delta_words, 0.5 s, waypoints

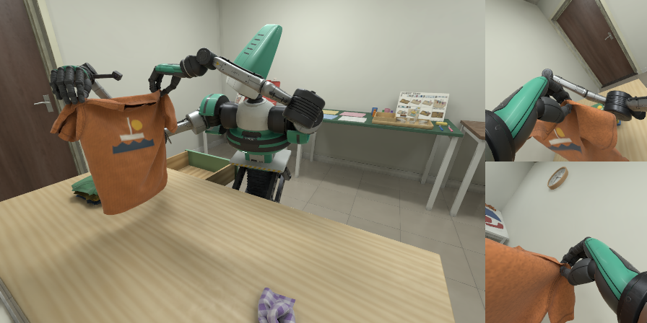R -431 74 609, 29 70 -66, 27 -72 -64, 0, tips 16 41 123, 20 55 125, 4 52 125, -12 49 122, -28 51 109. L -290 76 823, -53 83 14, 81 55 -21, 0, tips 16 -44 122, 21 -58 125, 4 -55 125, -13 -52 121, -28 -53 109. Base. Camera 1286, 0 38 92, 100 1 0

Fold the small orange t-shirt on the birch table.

R left 22 up 20 away 14 tipnear 2 tipright 1t501514494i500490496m500495498r500500500l500500500 L left 22 up 20 away 14 tipaway 1 tipleft 2t501488495i499511496m500504498r500499500l500500500 B500500500
